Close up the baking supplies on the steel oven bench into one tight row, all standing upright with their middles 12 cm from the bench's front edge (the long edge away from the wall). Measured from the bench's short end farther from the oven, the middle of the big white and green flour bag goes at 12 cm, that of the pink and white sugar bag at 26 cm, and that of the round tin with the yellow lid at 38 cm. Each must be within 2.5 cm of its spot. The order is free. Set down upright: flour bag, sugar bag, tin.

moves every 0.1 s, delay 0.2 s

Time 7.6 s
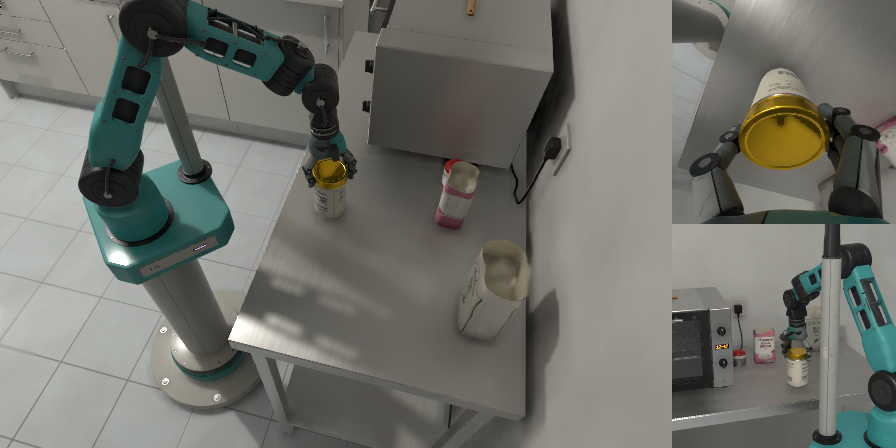C554 R498692427508599493591496540079t500453622i519540623m500546623r481542623

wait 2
Rt500507501i500497500m500496500r500496500
Rt500500501i500500501m500500501r500500501
Rt500499500i500501500m500501500r500501500
hold
Rt500500499i500501500m500501500r500501500
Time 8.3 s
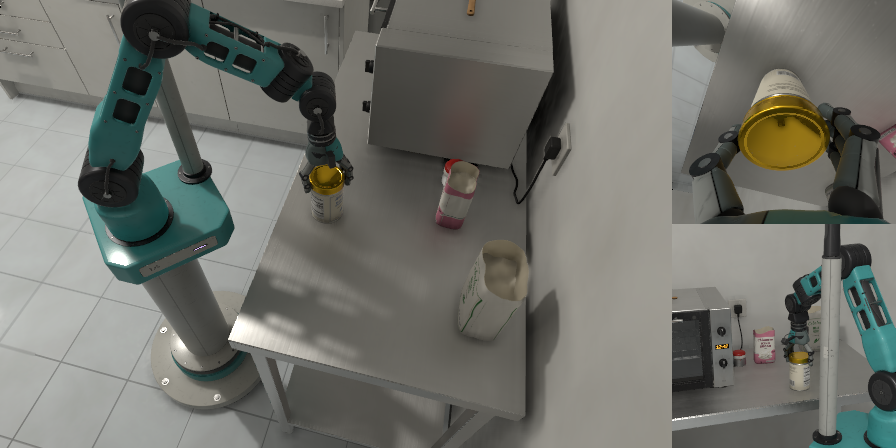C554 R497695426507599492592497539082t500450622i519541624m500547624r481543624

R500499500t500499500
R500491501t500496500i500505500m500505500r500505500
R499481501t500493501i500511500m500508500r500509500
R499469502500501499500t500491500i500514499m500509499r500512499
R502462503500502499500t500494500
R516468503501506497500t500497500
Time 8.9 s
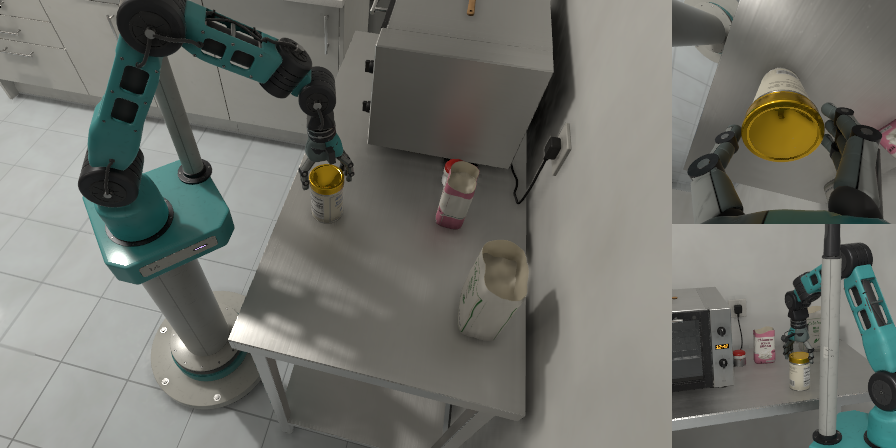C554 R497691427507599493592497539090t500447621i519546624m500552624r481548624

R533481501502511494500t500500501i500502500m500501500r500502500
R543491500503514492500t500501500
R545496500503515492500
R546499500503515492500m500499500
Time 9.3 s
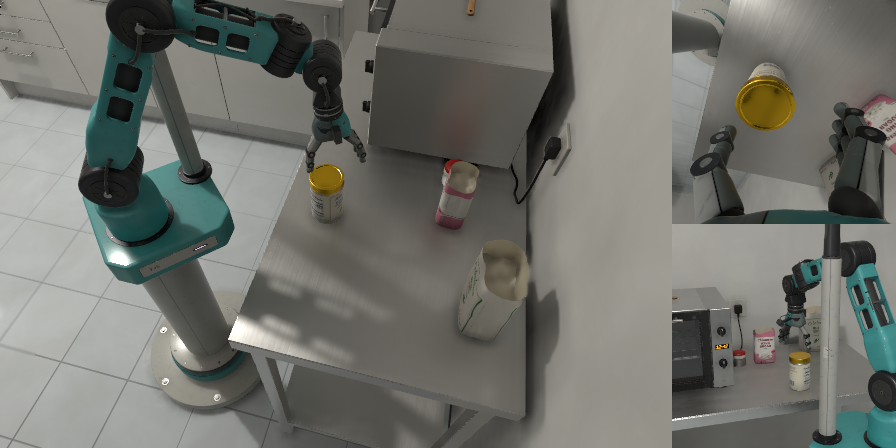C554 R504678428511599493595491530101t500441622i519557623m500557623r481557623

R546499500503515491500
R545499500503515491500
R545499500502515491500
R545499500502515491500
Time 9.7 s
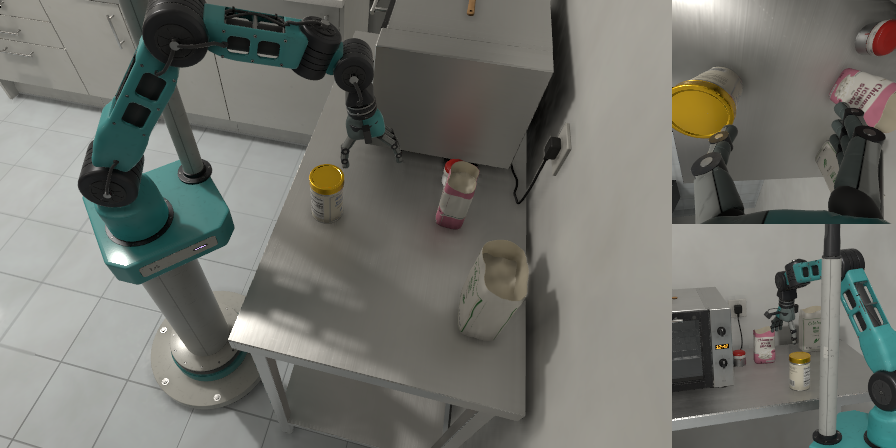C554 R524677428522597494597479508100t500442622i519557623m500557623r481557623

R545499501503515491500
R543499500503514492500
R538499500502513493500
R529500501501510494500
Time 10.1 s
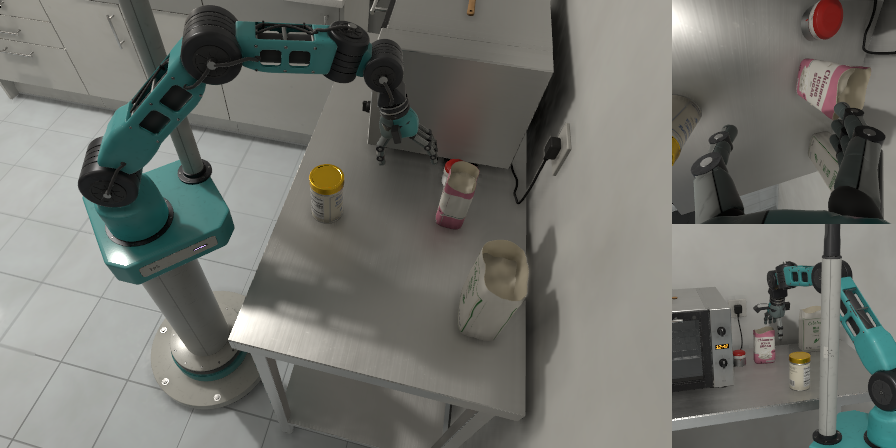C554 R544677428532594491593467484099t500442621i519557623m500556623r481557623

R520500501501506496500
R510499500501503498500
R503500499500501499500
hold
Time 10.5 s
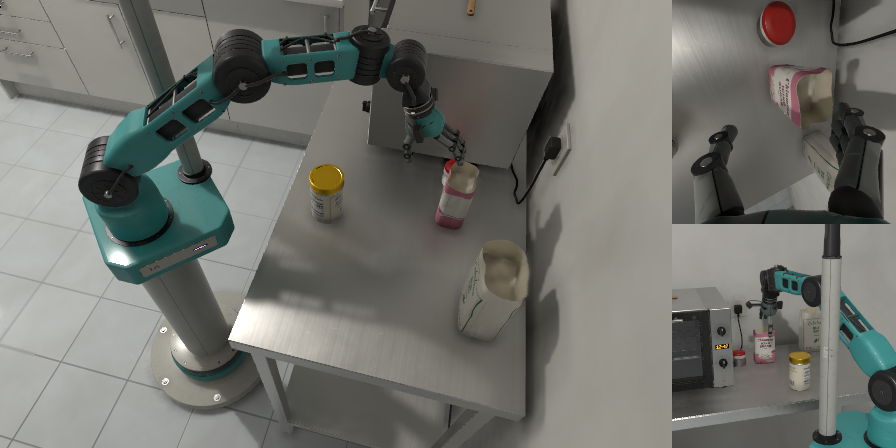C554 R557676428538592489587460470099t500442621i519557623m500556623r481557623

hold
R504506499t500502500i500498500m500498500r500498500
R509514498t500505500i500495500m500494500r500495500
R513522497t500508500i500492500m500491500r500491500
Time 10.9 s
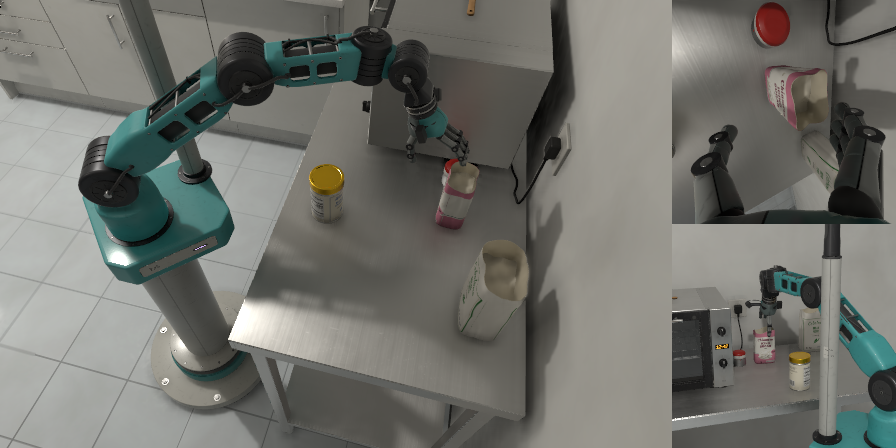C554 R558676428539592488586460469099t500442621i519557623m500556623r481557623

R513526497t500510500i500490500m500490500r500490500
R513527497t500509500i500489500m500489500r500489500
R511524497t500507500i500489500m500489500r500489500
R509521497t500506500i500489500m500488500r500488500
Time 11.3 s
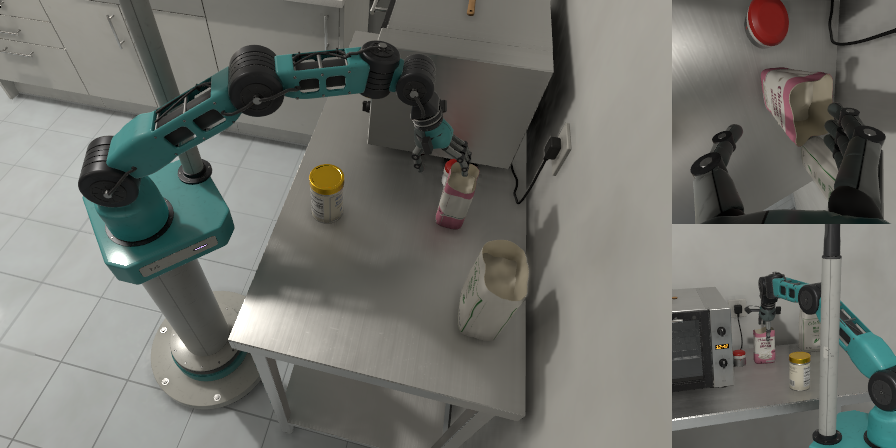C554 R563685427538592488586460469084t500449622i519549623m500548623r481549623

R507516498t500506500i500488500m500488500r500488500
R504509499t500508500i500488500m500488500r500488500
Rt500509500i500488500m500488500r500488500
Rt500510500i500489500m500495500r500493500
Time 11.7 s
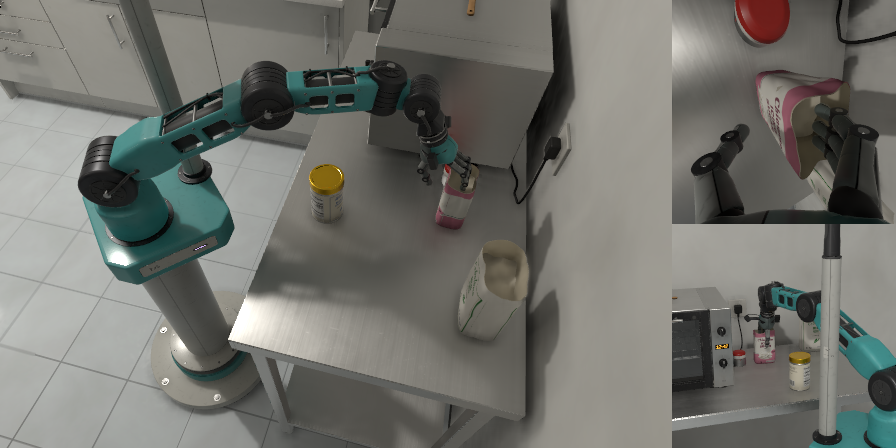C554 R567694425538592488586460469064t500456622i519536623m500534623r481535623

Rt500510500i500495500m500495500r500495500
Rt500510500i500496500m500496500r500496500
Rt500505500i500497500m500496500r500496500
Rt500505500i500495500m500495500r500495500
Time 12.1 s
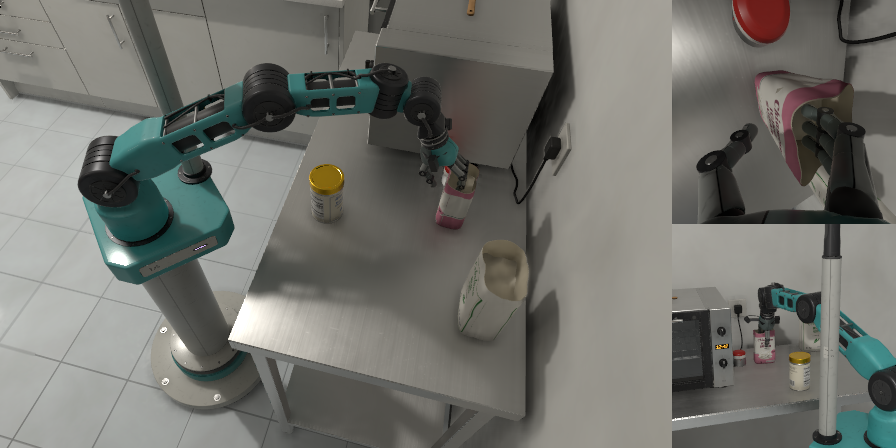C554 R567695425539592488586460469045t500466622i519524623m500525623r481525623

Rt500505500i500494500m500495500r500495500
Rt500505500i500494500m500495500r500495500
Rt500505500i500494500m500495500r500495500
Rt500506500i500494500m500495500r500495500
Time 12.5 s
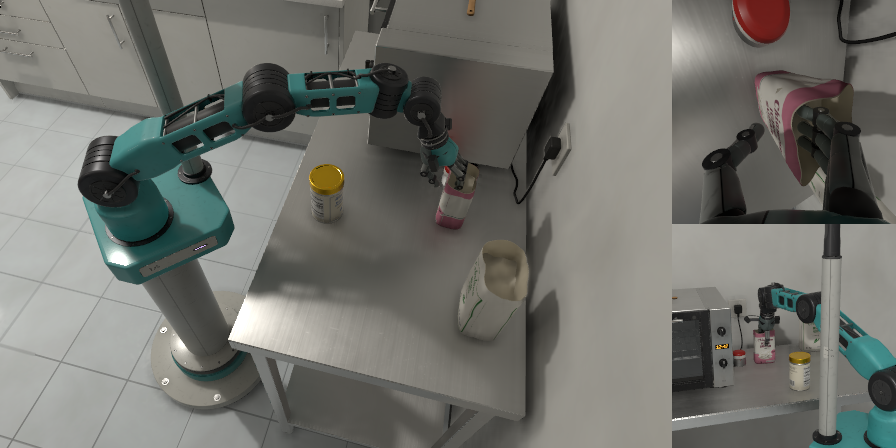C554 R567695425539592488586460469033t500472622i519519623m500520623r481520623

Rt500506500i500494500m500495500r500495500
Rt500506500i500494500m500495500r500495500
Rt500506500i500494500m500495500r500495500
Rt500506500i500494500m500495500r500495500
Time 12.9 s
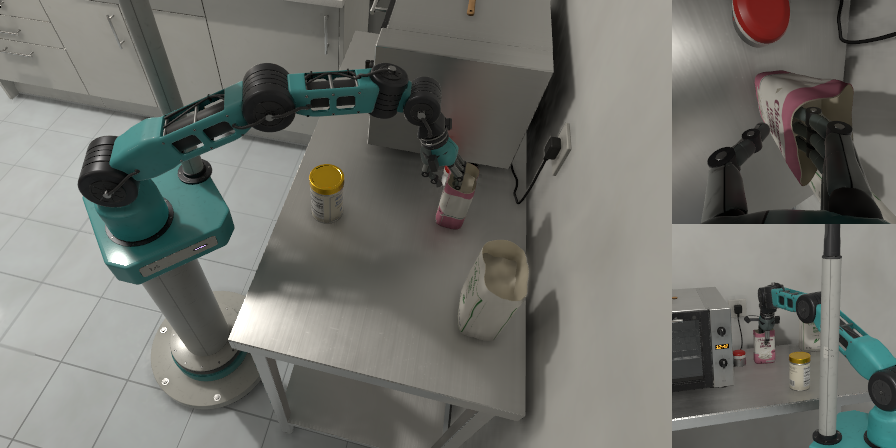C554 R567694425539592488586460469021t500478622i519513623m500514623r481514623

Rt500506500i500494500m500495500r500495500
Rt500506500m500495500r500494500
Rt500506500m500495500r500494500
Rt500502500m500498500r500497500
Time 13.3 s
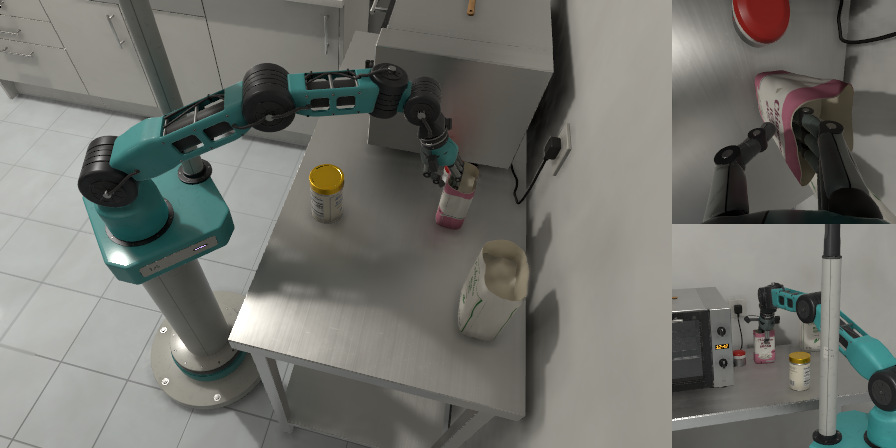C554 R567694425539592488586460469010t500484622i519506624m500509623r481509623

Rt500507497i500496498m500497498r500497498
Rt500515492i500491495m500494496r500494496
Rt500522487i500488493m500490494r500490494
Rm500491496
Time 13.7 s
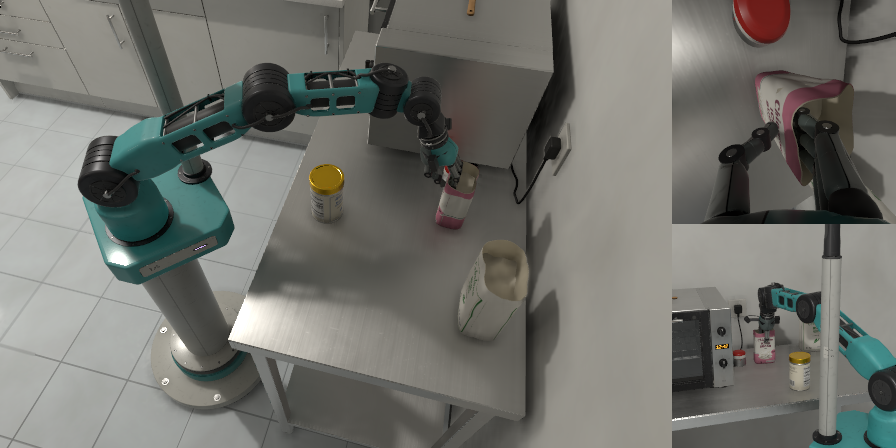C554 R567695425538592488586460469002t500488622i519503623m500504622r481504623

R500499500i500488494m500491496
R496498502t500520489
R490497504
R486496505t500519490r500490495
R486496505
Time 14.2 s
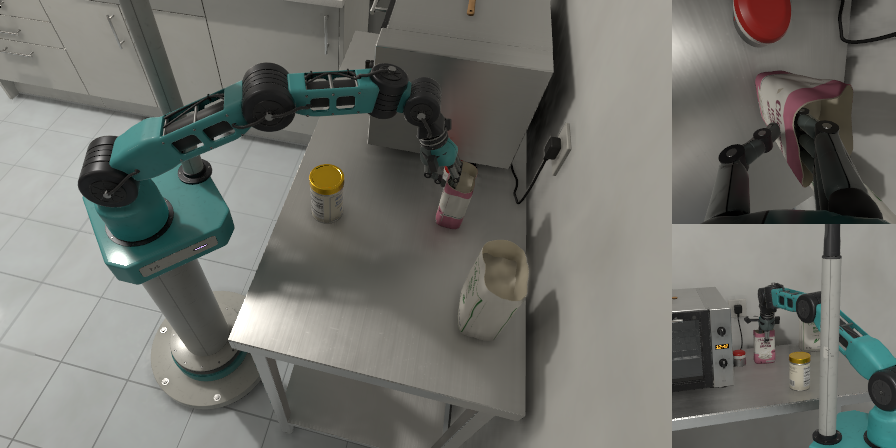C554 R567695426539592488586460469000t500490620i519502623m500503622r481503622

R491496504
R496496502
hold
Ri500487493m500490494
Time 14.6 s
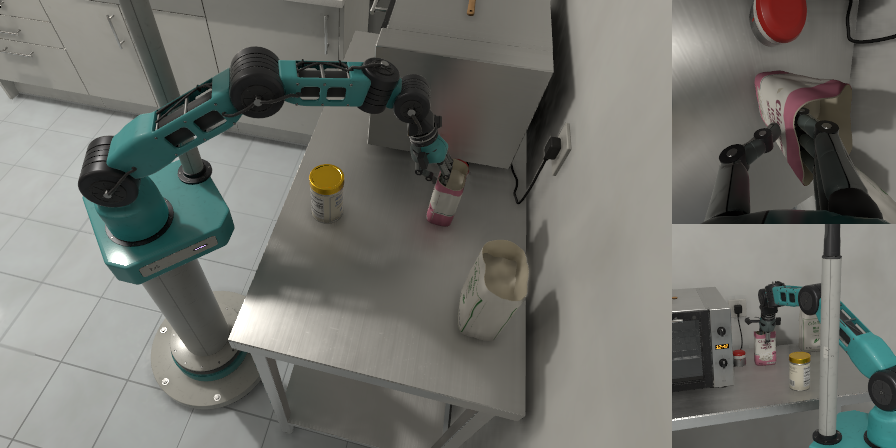C554 R562694427539592488586460469000t500491620i519503623m500503622r481503622

hold
R495498497
R488498493501500502500
R479497487501499503500
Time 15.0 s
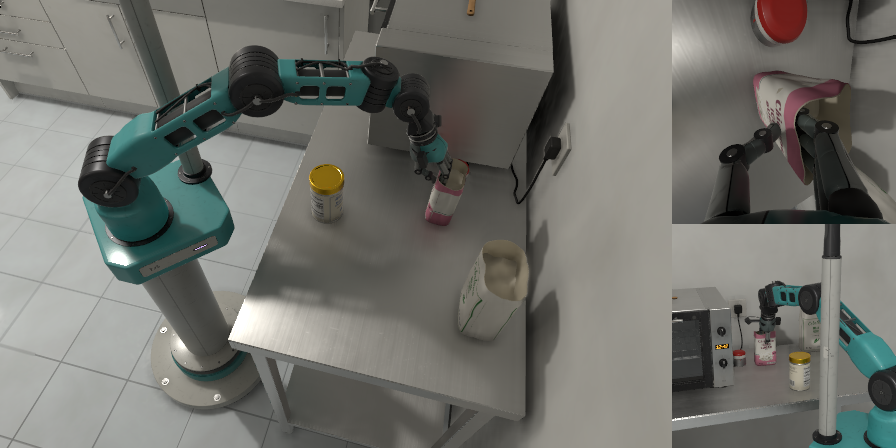C554 R561694427538592488586460469000t500491620i519503623m500503622r481503622

R472498482501499504500t500518491i500489494r500487493
R467497478501499505500
R465498477501499506500
R464498477502499507500
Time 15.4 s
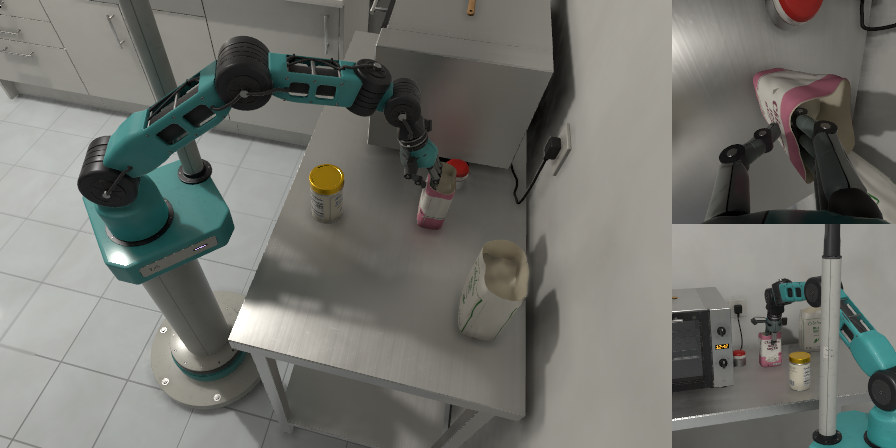C554 R553694422535593490588464470000t500490620i519501622m500503622r481505623

R464498477502499507500
R463498477502499506500
R463498477501499506500
R463498478501499507500
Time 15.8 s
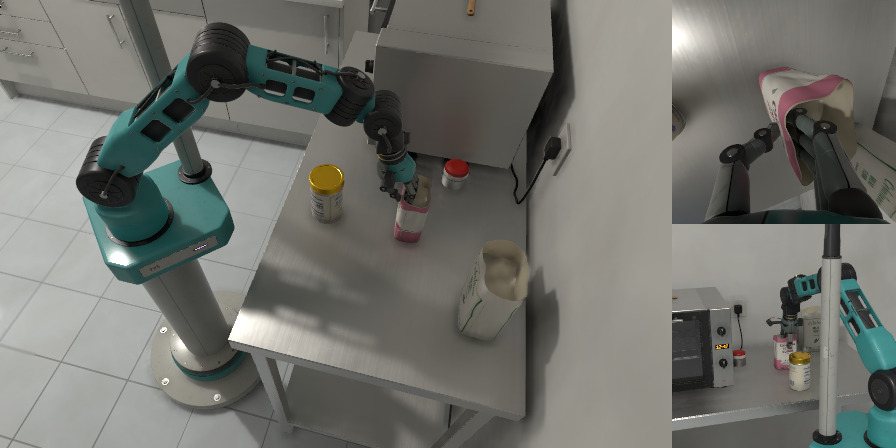C554 R538694413526596493592473471000t500490621i519500622m500503622r481505623

R463498479502499507500i500491495m500490495r500486492
R462498481502499506500
R460498484502499506500
R459498488501499507500
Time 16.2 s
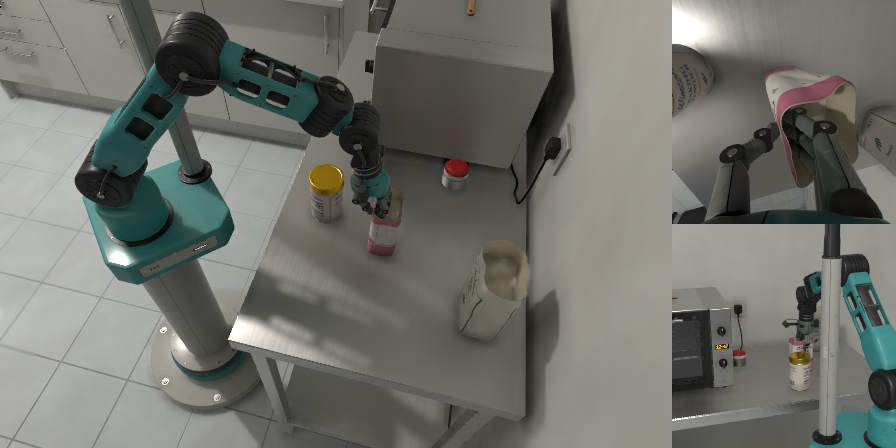C554 R522694403518598495594482472000t500490621i519500622m500503621r481505623

R458498491501498507500
R458498497502498507500
R458498502502499506500
R463499504501500505500
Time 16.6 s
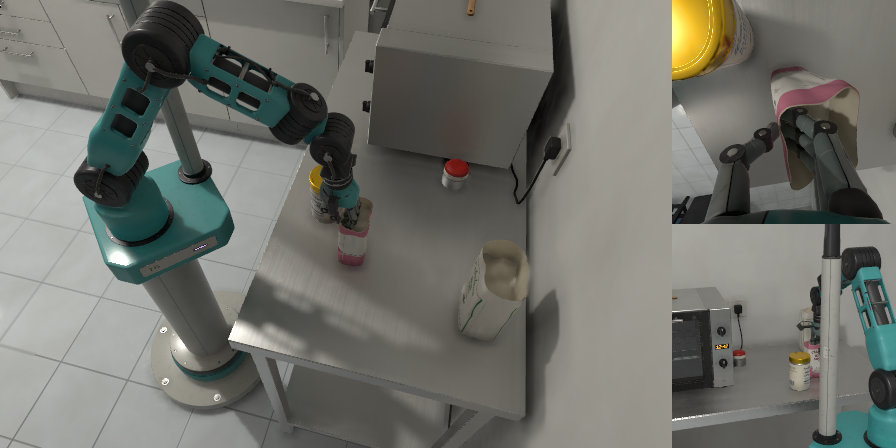C554 R504694397509600498596491474000t500490621i519501622m500503621r481504622

R469499504501499504500r500489494
R478500504500499503500
R484501503500500502500
R491501502
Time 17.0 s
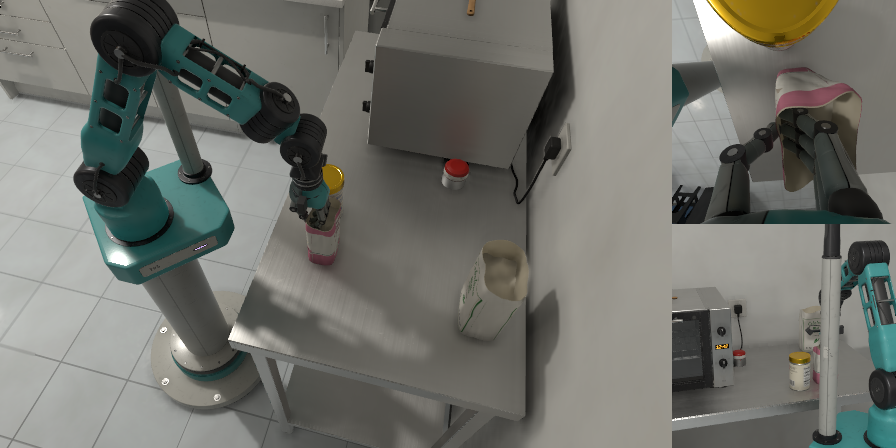C554 R488694399502600500597498475000t500490621i519501622m500502621r481503622

hold
hold
hold
Rt500512494i500493497m500494497r500493497
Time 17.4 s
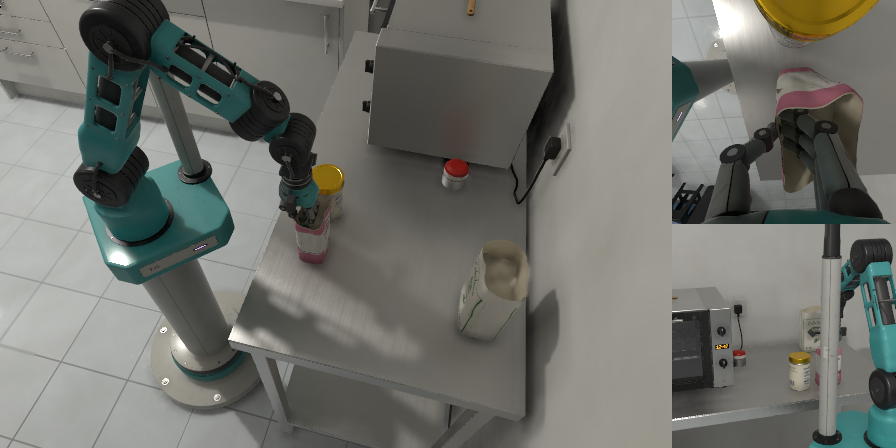C554 R484695399500600500597500475000t500490621i519501622m500502621r481503622

R500500501t500503499i500498499m500499499r500498499
Rt500499500i500501500m500501500r500501500
hold
R500500500t500499500i500501500m500501500r500501500
R500498500m500501500
R500490500t500497500i500504500m500504500r500504500
R500479500t500492500i500510500m500510501r500510501
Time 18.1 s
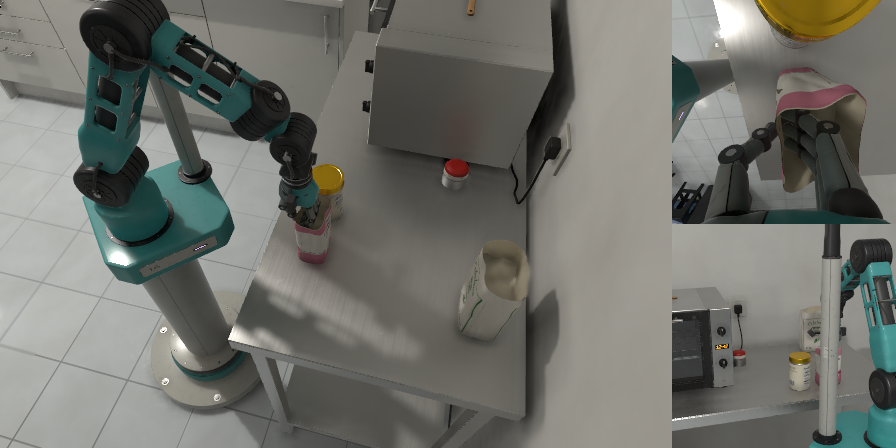C554 R484694400500600500597500475002t500488622i519504623m500504622r481505622

R502466499t500489500i500513500m500513501r500513501
R507459496500500498500t500487500i500516500m500515501r500514500
R521466488499500495500t500487500i500516500m500514500r500514500
R536479481498500493500t500487500i500515500m500514500r500513500
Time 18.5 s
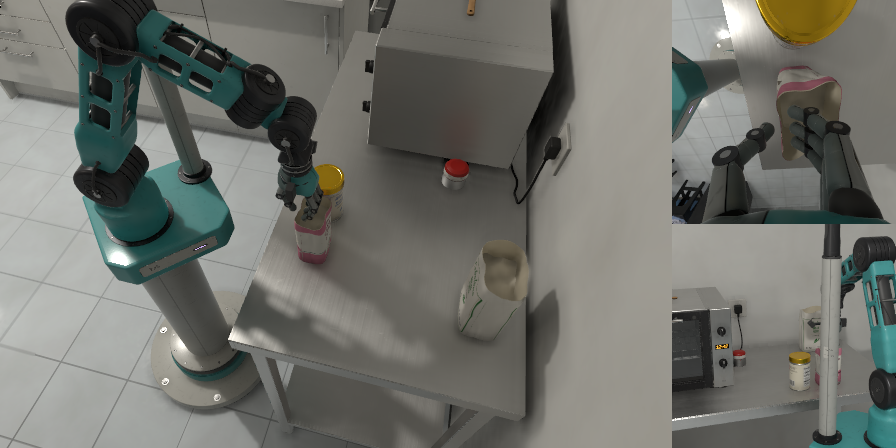C554 R484684399500600500597500475019t500481622i519513623m500514623r481515623

R544488477497500491500t500487500i500514500m500513500r500513500
R546492475497500490500t500488500i500512500m500512500r500512500
R546493475497500489500t500492500
R546493475497500489500t500496500
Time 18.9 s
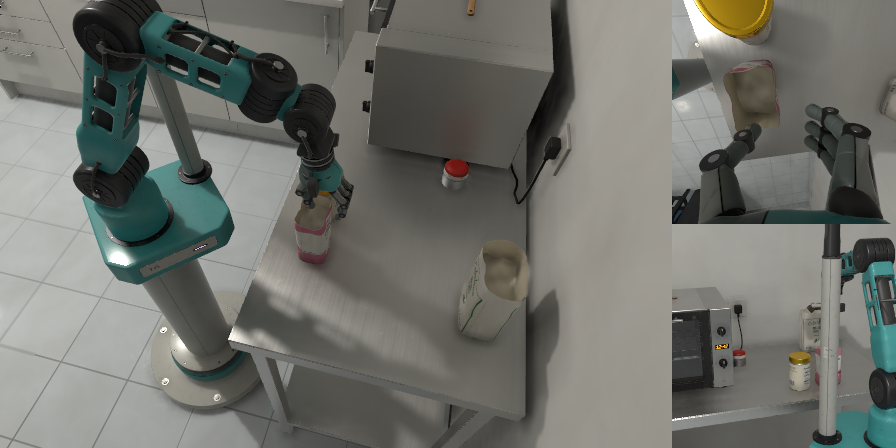C554 R500675391512599497596488476049t500467622i519530623m500530623r481530623

R546493475497500489500t500499500
R546494475497500490500
R546493475497500490500
R546493476497500489500
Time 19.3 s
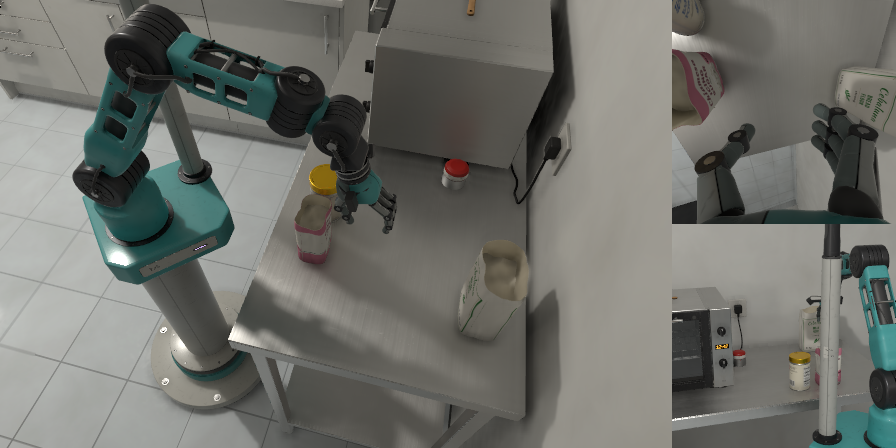C554 R521672380527596493593472476060t500461622i519536623m500536623r481536623

R546493476497500489500
R546493476498500489500
R544494477498500490500
R540494479497500491500
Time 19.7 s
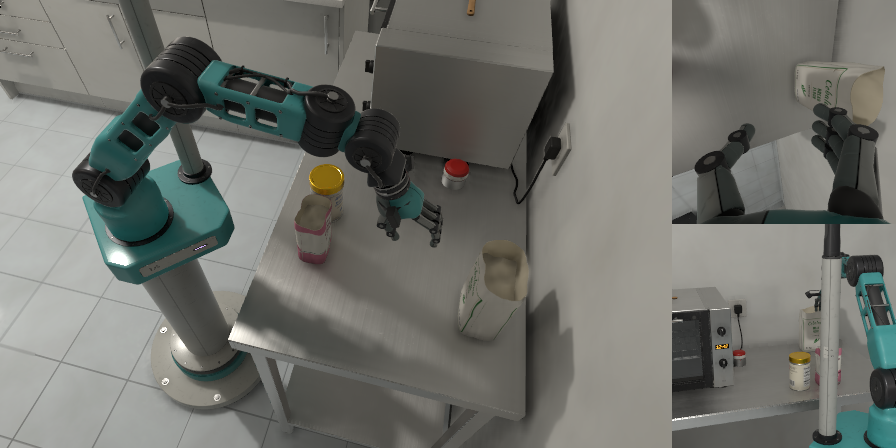C554 R541669369541591489588458478060t500461622i519536623m500536623r481536623

R531496483498500492500
R520497488499500494500
R510498494499500497500
hold
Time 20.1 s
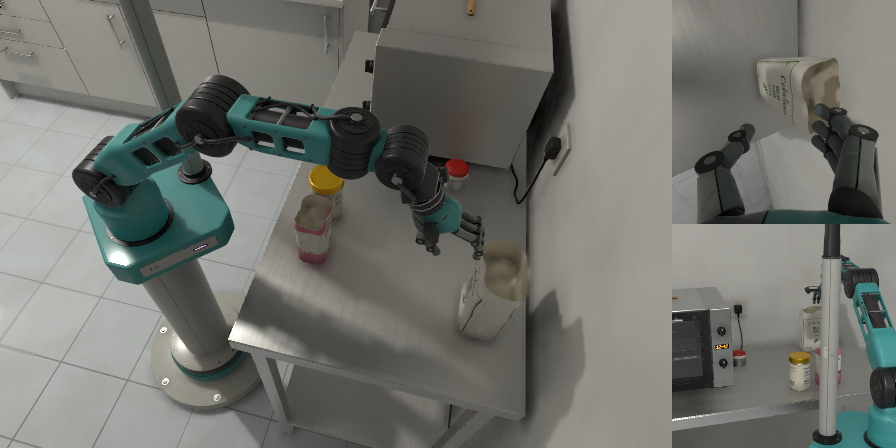C554 R556666361551585487582447479060t500461622i519536623m500536623r481536623

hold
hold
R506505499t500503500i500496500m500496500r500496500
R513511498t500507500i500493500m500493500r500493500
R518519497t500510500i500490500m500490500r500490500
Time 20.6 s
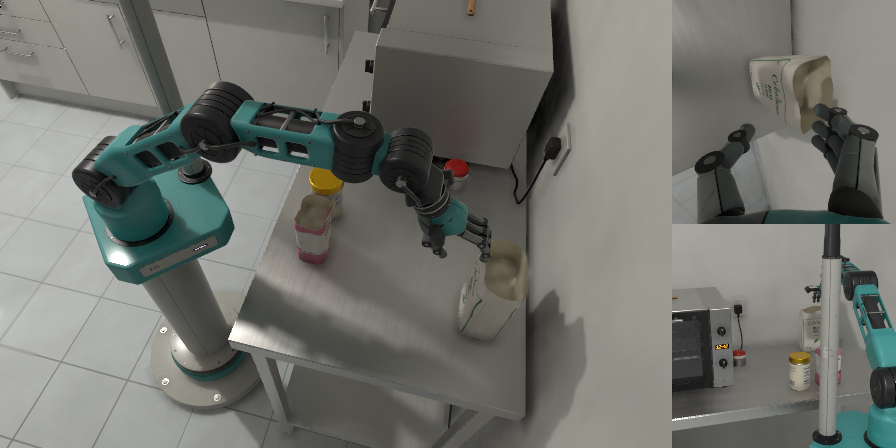C554 R558666360553584486581446479060t500461622i519536623m500536623r481536623

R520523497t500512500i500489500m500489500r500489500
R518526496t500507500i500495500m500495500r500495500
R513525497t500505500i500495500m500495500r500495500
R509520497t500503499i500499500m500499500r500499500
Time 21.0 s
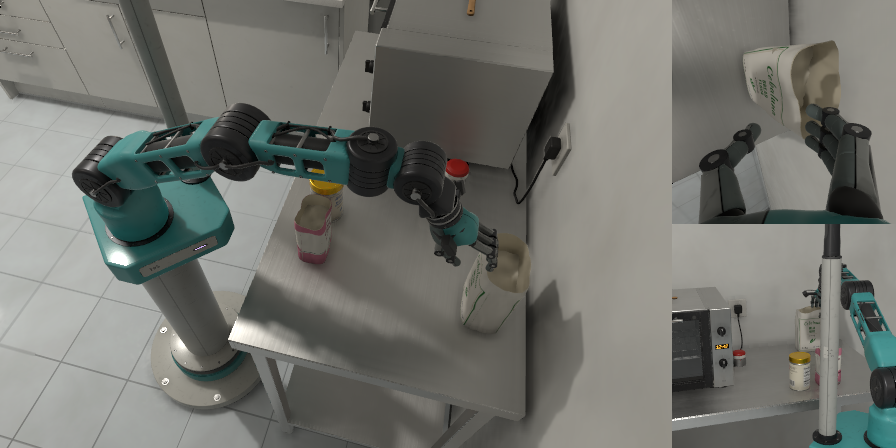C554 R565673359553584486581446479043t500469622i519528623m500527623r481527623

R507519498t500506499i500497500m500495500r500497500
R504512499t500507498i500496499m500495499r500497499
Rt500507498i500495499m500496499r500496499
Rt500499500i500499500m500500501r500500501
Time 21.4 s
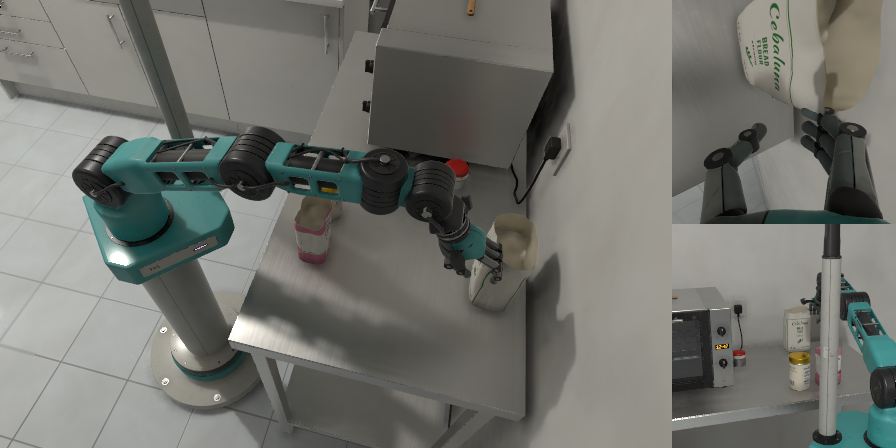C554 R570682359553584487581445480035t500475622i519525623m500525623r481524623

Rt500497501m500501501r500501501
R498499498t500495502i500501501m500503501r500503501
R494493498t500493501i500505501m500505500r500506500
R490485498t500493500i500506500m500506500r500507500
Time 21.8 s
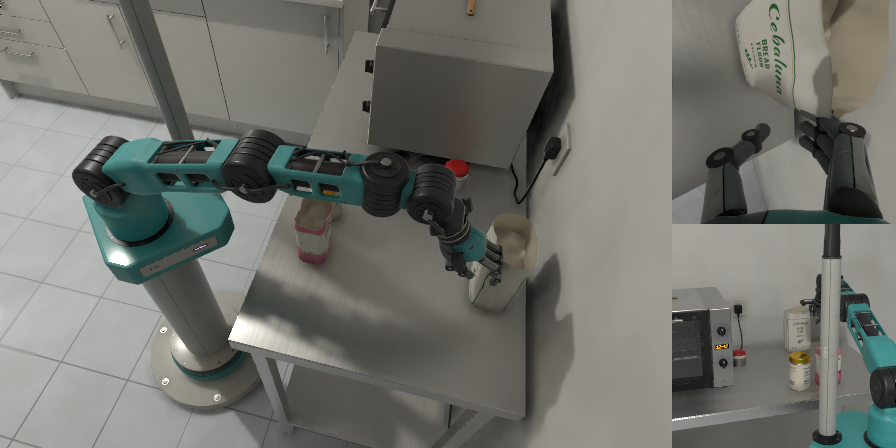C554 R570683359553584487581445480031t500477621i519524623m500523623r481522623

R483475498t500494500i500506500
R480469500i500503499
R487470514500500498500
R498480531499500497500i500499500
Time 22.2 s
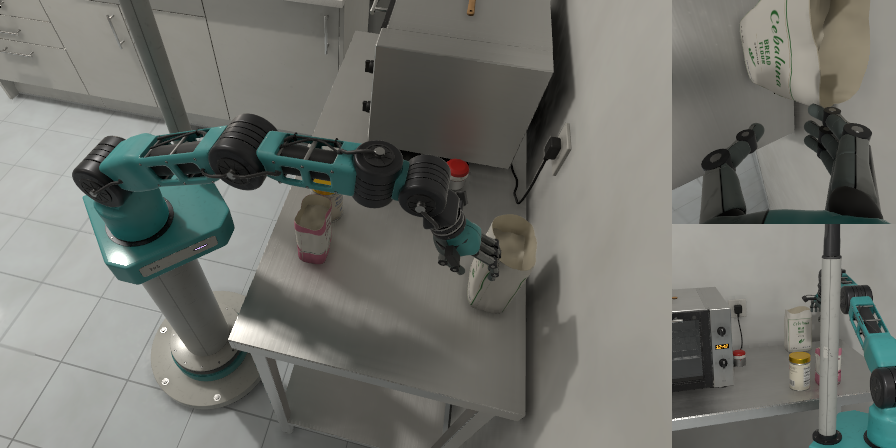C554 R565676358553584486581445479043t500471622i519531624m500528623r481529623

R507489538499500496500i500498500
R511496535499500497500
R511499527500500498500
R507499519500500498500
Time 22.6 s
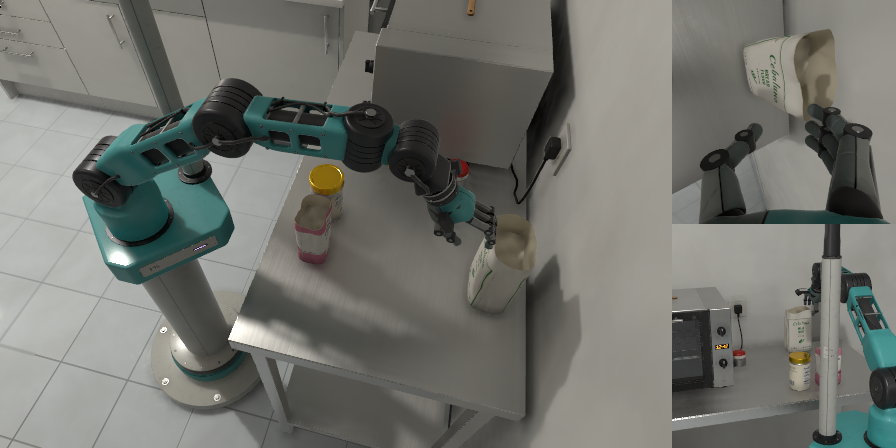C554 R565668370557581486579442480044t500470622i519530623m500529623r481529623

R503499509
hold
hold
hold
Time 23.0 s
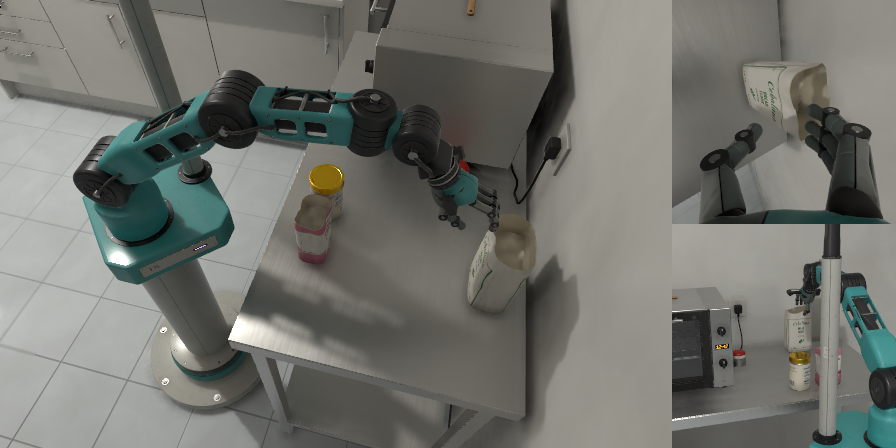C554 R568668377558580485577440480044t500470622i519530623m500529623r481529623

R507508499t500503500i500496500m500496500r500496500
R515516497500500501500t500505500i500495500m500495500r500495500
R518525497i500495500r500495500
R516528497500500501500t500506499i500497499r500497499
R513526497t500501500i500499500r500498500
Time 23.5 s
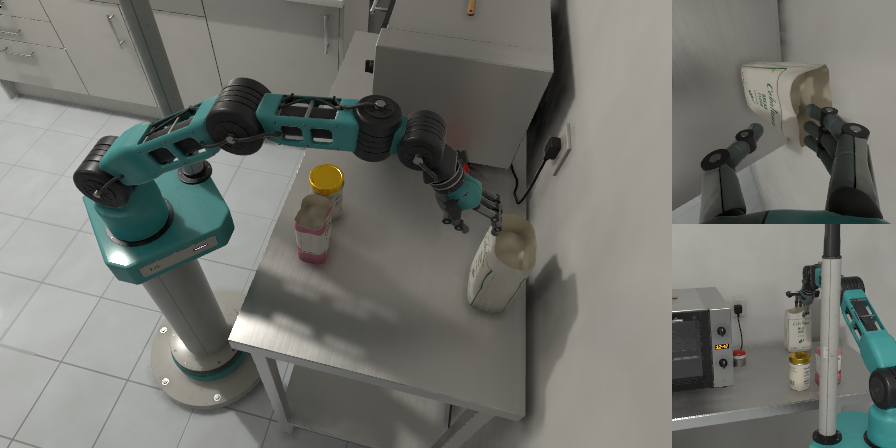C554 R571671377558580485578441480040t500471622i519527623m500526623r481527623

R510521497t500503500i500498500m500498500r500498500
R505511498t500500501i500499500m500499500r500500501
Rr500501500
R500500500t500499500r500501500
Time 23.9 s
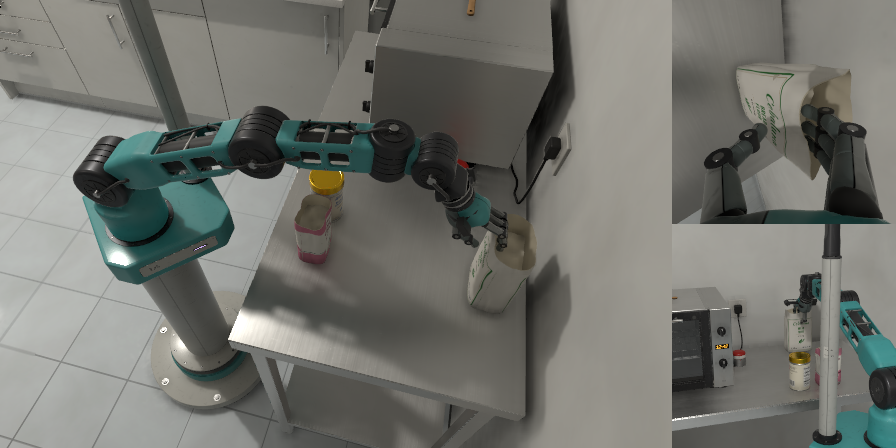C554 R576682375557581485579441480034t500475622i519524623m500524623r481524623

Rm500501500
Rt500503500i500499500m500498500r500498500
Rt500505500i500495500m500495500r500495500
Rt500505500r500495500
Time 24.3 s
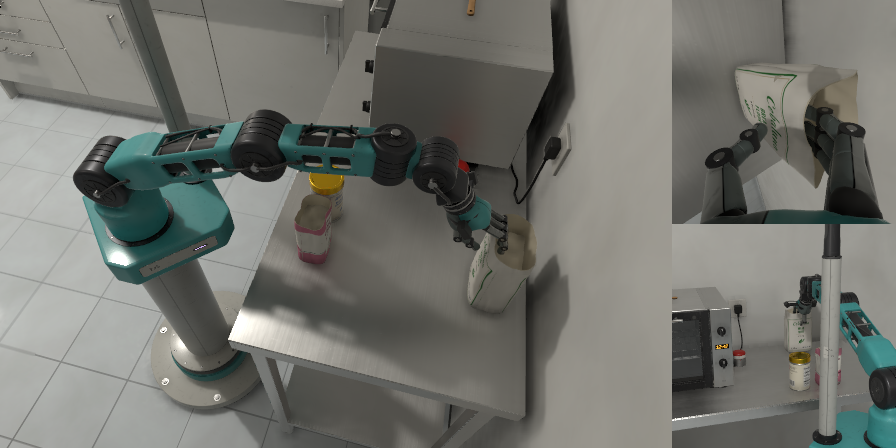C554 R577683375557581485578441480034t500475622i519523623m500523623r481524623

Rt500506500i500495500m500495500r500494500
Rt500505500i500495500m500495500r500494500
Rt500505500i500495500m500495500r500494500
Rt500505500i500495500m500495500r500494500
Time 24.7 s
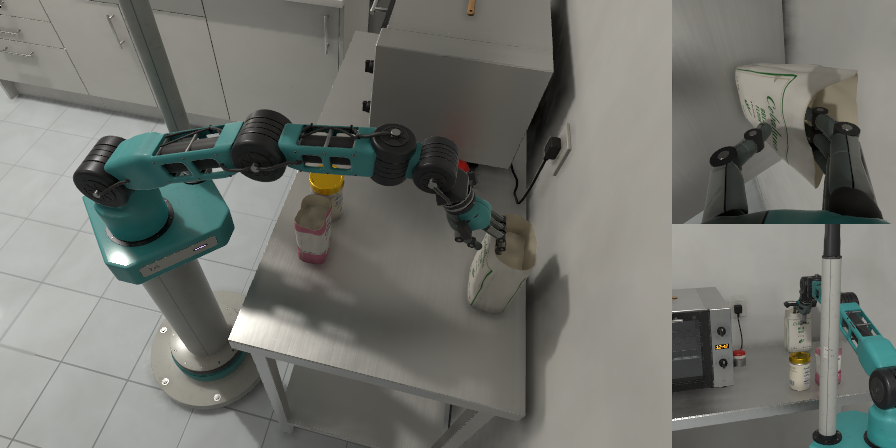C554 R577683375557581485578441480023t500480622i519518623m500518623r481518623

Rt500505500i500495500m500495500r500494500
Rt500505500i500495500m500495500r500494500
Rt500505500i500495500m500495500r500494500
Rt500505500i500495500m500495500r500494500
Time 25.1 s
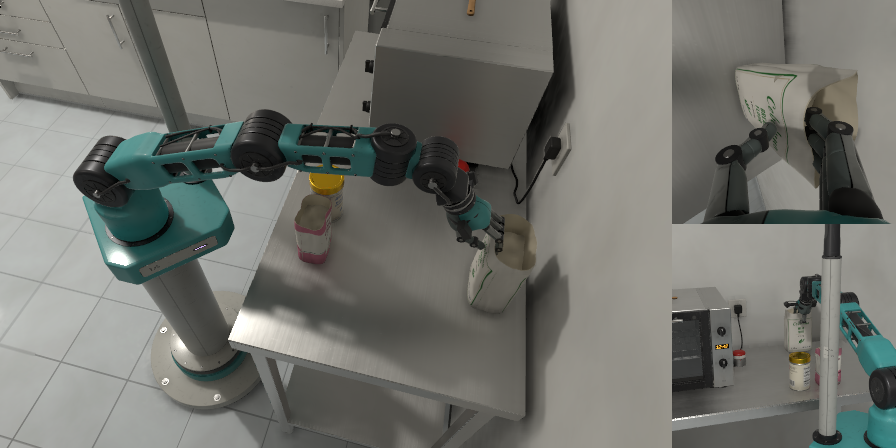C554 R577683375557581485578441480012t500486622i519513623m500512623r481512624

Rt500506500i500495500m500494500r500494500
Rt500501500i500495500m500494500
Ri500495500r500499499
Rt500507497i500498499m500497498r500495498
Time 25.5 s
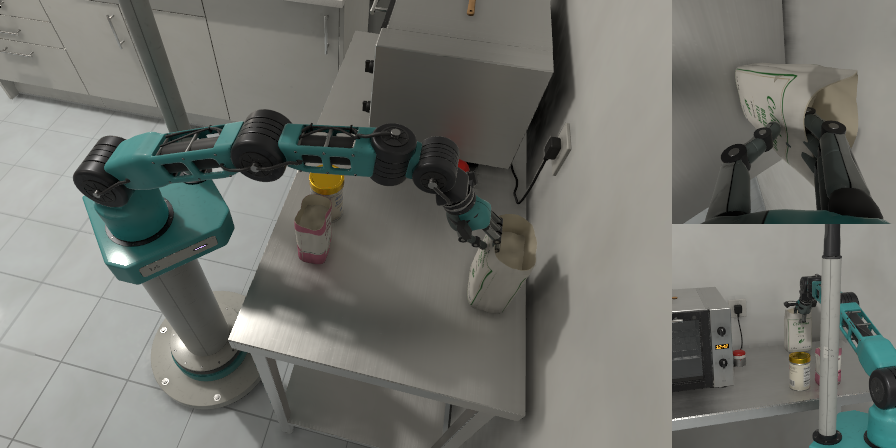C554 R577683375557581485578441480003t500489623i519507624m500507624r481507624

Rt500516492i500494497m500493496r500491496
R500500500t500523487i500490494m500489494r500487494
Rt500523487i500489494m500488494r500486493
R499499500t500521488i500489494m500487494r500486493
R495497502
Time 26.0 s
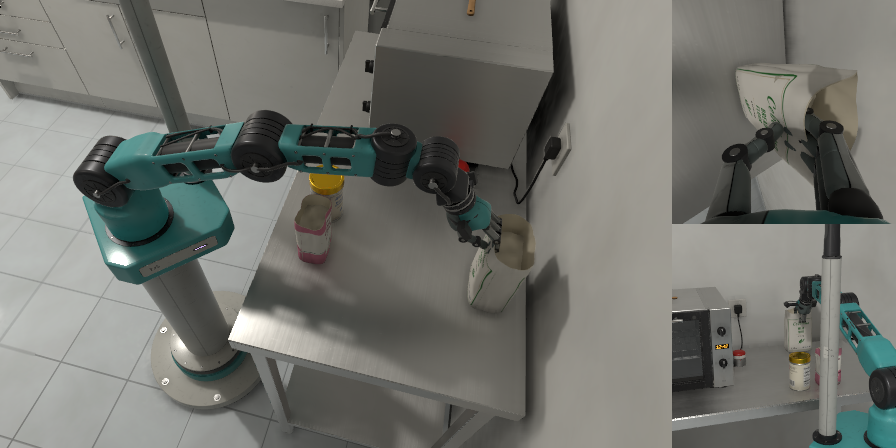C554 R577683375557581486579442480000t500492621i519506623m500506623r481506624

R489495503
R486494504i500488494
R486493503
R492493502
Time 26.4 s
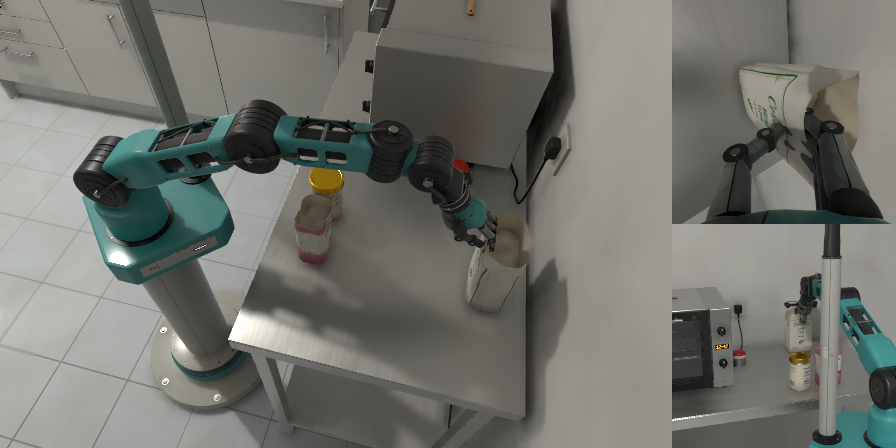C554 R574683376556581486579442480000t500493621i519506623m500506623r481506624

R497493501
hold
hold
R491494497500500500500
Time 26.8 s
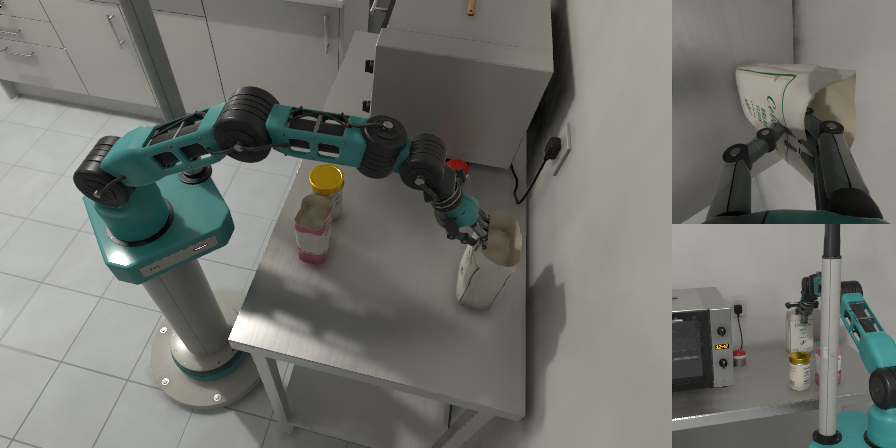C554 R571683377556582486579442480000t500493621i519506623m500506623r481506624

R482494494501500502500
R471494491501500504500
R463492490501500506500
R458492488502501507500t500519489m500487493r500485492
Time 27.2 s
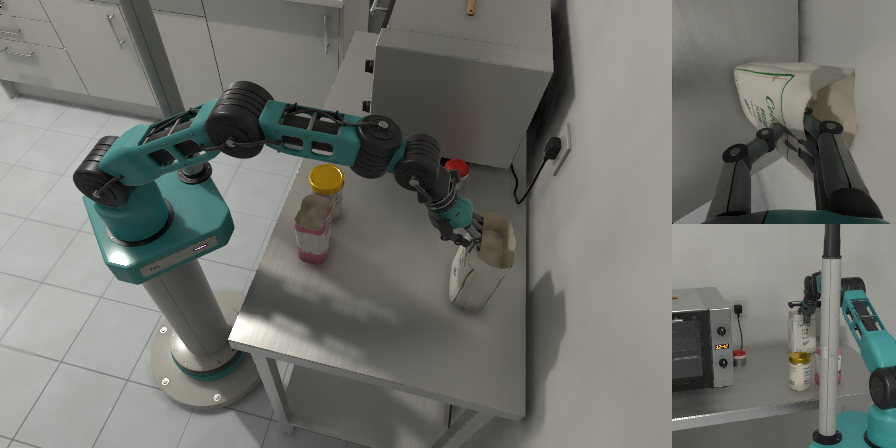C554 R566682375554583487581445480000t500493621i519505623m500506623r481506624

R456494487502501507500
R456496487502500508500
R456496487502500508500
R456497487502500508500
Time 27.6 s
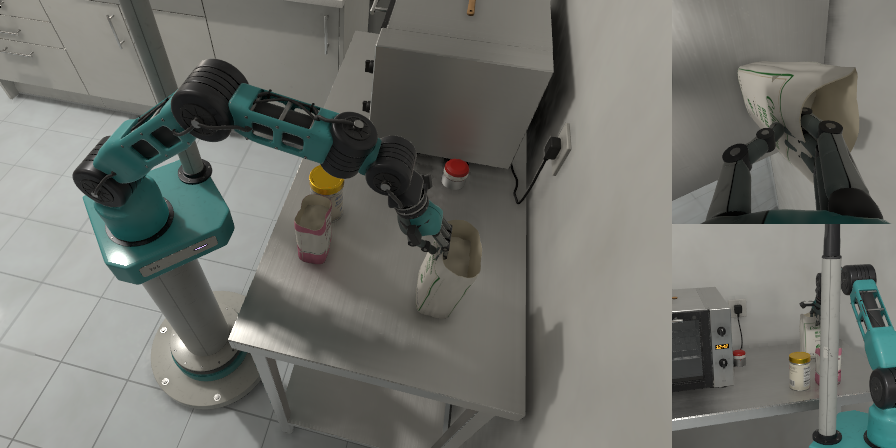C554 R548681370545589489586454478000t500493621i519505623m500505623r481506624

R456497487502500508500i500491495r500484491
R455496488502501508500
R455496489502501508500
R455496492502500509500
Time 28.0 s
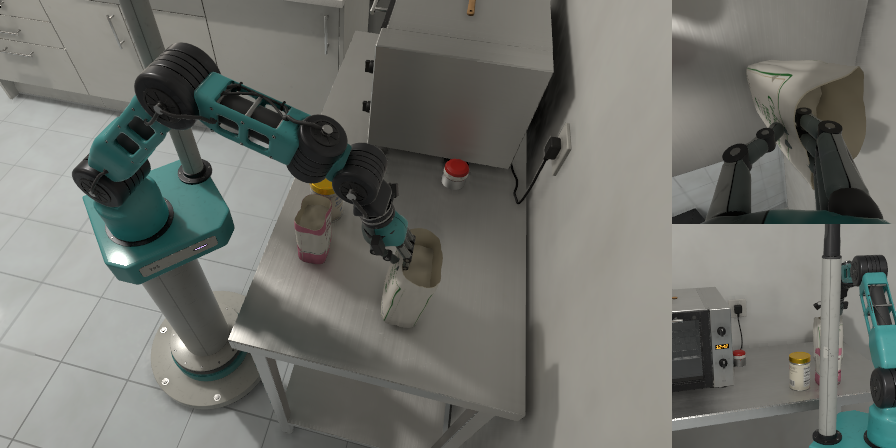C554 R529681364534594491591465478000t500493621i519504622m500505623r481506624

R455497493503500509500
R455496496503500509500
R455496499502501509500
R455497503502501509500
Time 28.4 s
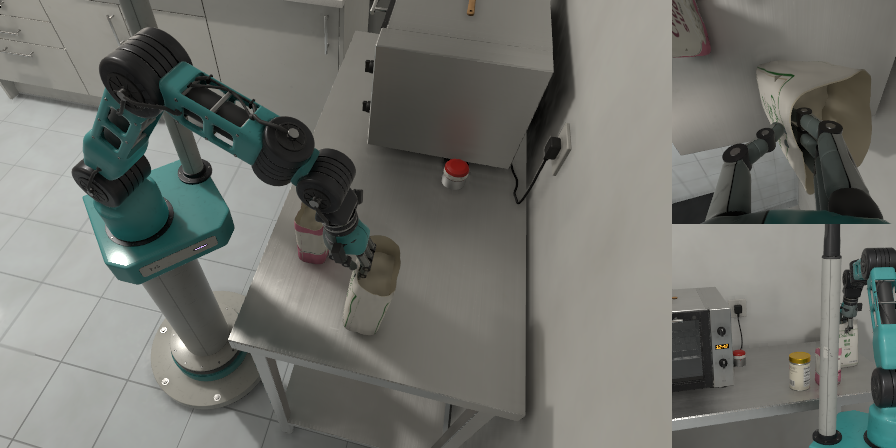C554 R509681361522597495595478476000t500493621i519504622m500505623r481506624

R455497506502500508500
R456497507502500508500
R458497508502500508500
R464498508502500507500
